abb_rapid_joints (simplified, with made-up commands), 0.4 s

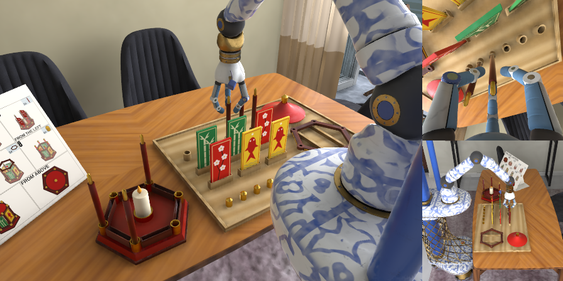R joints 7 43 9 94 -9 43 -25, 567 -11 886, 1 0 -100, 86 50 1, 32, tips 0 -24 146, 21 12 147, -21 12 147. Torso joints 562. Base. Camera -162 483 1366, 71 -42 -57, -52 -86 -1
MoveAbsJ [7.5,43.4,8.7,93.9,-8.8,42.6,-24.9], v10, fine, tool0;
g_MoveTo 32.4;
Set_thumb [0.0,-24.0,146.4];
Set_index [21.1,12.5,146.7];
Set_middle [-20.9,12.1,146.7];
Set_torso [562.4];
Set_base [0.0,0.0,0.0];

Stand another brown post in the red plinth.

MoveAbsJ [7.4,43.6,8.7,93.9,-8.8,42.5,-24.9], v10, fine, tool0;
g_MoveTo 3.5;
Set_thumb [0.0,-10.8,143.6];
Set_index [6.0,4.1,142.0];
Set_middle [-5.8,3.7,142.0];
Set_base [0.0,-0.1,0.0];
